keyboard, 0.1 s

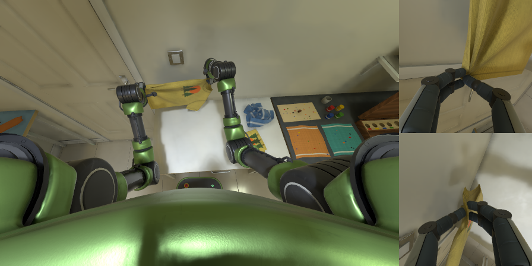R 53 582 610, -7 91 41, 49 40 -78, 0, tips 0 -7 141, 12 10 145, -12 10 145. L -318 584 532, -19 41 89, 8 91 -40, 0, tips 0 4 141, 12 -7 145, -12 -8 145. Base. Head 0 66. Camera 1724, 0 91 40, 100 0 0

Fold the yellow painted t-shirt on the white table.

-
